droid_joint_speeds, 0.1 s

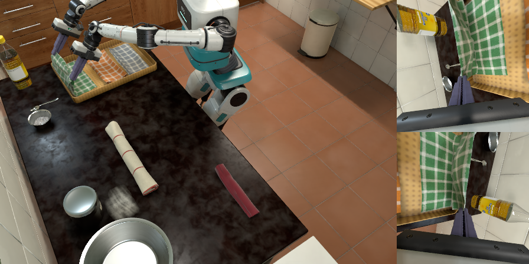R joints 87 35 -92 61 -101 44 -74, 760 -239 868, 65 18 -74, 71 20 67, 3. L joints 97 -9 -114 52 68 -68 -3, 693 -16 870, 65 18 -74, -71 -20 -67, 2. Torso joints 276. Base. Camera 541 1310 1897, -22 -61 -77, -94 33 0

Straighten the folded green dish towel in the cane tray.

[-0.01, 0.18, -0.05, 0.31, -0.13, -0.04, 0.20, 1.00, 0.13, -0.01, -0.23, 0.27, 0.14, 0.04, 0.27, 1.00, -0.004, 0.000, 0.000, 0.00]
